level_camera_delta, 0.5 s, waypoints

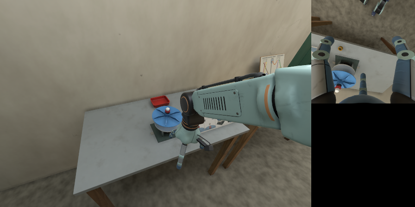R 122 479 303, 0 100 0, -99 0 -12, 142, tips 0 -82 147, 71 41 147, -71 41 147. Base. Camera 722, 0 61 79, 100 0 0

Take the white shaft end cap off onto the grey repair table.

R499501504500500500500 B605524501
